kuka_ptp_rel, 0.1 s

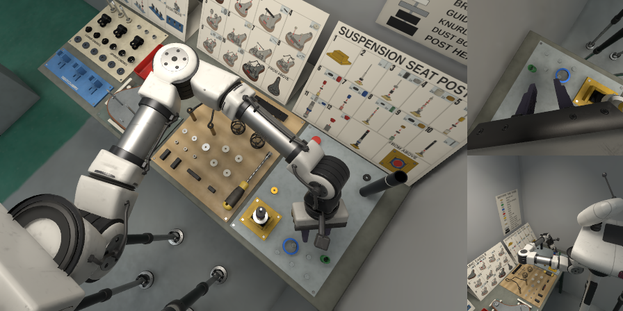R joints -19 91 97 116 -108 -64 -131, 507 -340 113, -35 -30 -88, -66 76 0, 35. Torso joints 663. Base. Camera 423 -233 790, 19 26 -95, 60 -80 -9

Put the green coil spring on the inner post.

PTP_REL {A1 2.68, A2 -1.10, A3 0.77, A4 -1.72, A5 1.36, A6 0.74, A7 -0.70}
